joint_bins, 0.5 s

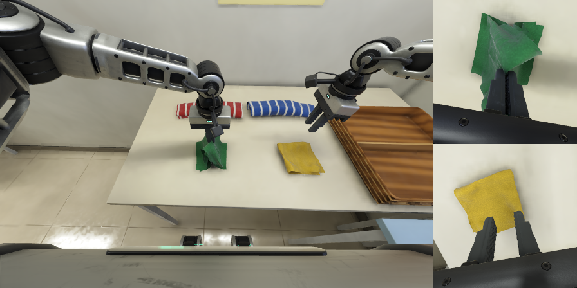R joints 110 62 -121 101 -79 72 -53, 437 -309 151, 0 9 -100, 100 -4 0, 25. L joints 97 15 -111 96 -85 71 79, 411 18 112, 0 0 -100, 0 100 0, 3. Torso joints 433. Base. Head 0 54. Camera 113 0 496, 58 0 -81, 0 -100 0

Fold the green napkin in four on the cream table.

128 128 128 128 128 128 128 58 138 119 140 123 142 141 126 0 128 128 128 128 128 128
